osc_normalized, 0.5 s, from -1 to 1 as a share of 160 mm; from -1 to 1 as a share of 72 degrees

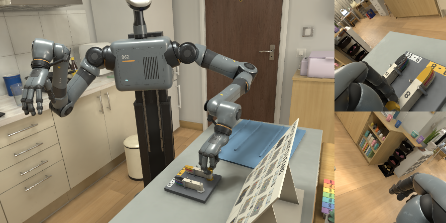R 481 -301 324, 0 1 -100, 100 0 0, 96, tips 17 -13 122, 29 106 123, 6 107 125, -18 107 121. L 508 289 61, 1 0 -100, -74 67 -1, 12, tips 18 -31 123, 25 -59 125, 6 -61 125, -14 -43 57. Base. Camera 1338 241 596, -93 -10 -34, -8 99 -7

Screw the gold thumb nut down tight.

[0.000, 0.000, 0.000, 0.000, 0.000, 0.000, -1.00, 0.000, 0.000, 0.000, 0.000, 0.000, 0.000, 0.000, 0.000, 0.000, 0.000, 0.000, 0.000, -0.001, -0.004, -0.001, -0.004, -0.003, 0.085, 1.00, -0.007, 0.214, 0.099, 0.012, -0.141, 0.056, 0.000, -0.116, 0.058, 0.000, 0.000, 0.000, 0.000, 0.000, 0.000]
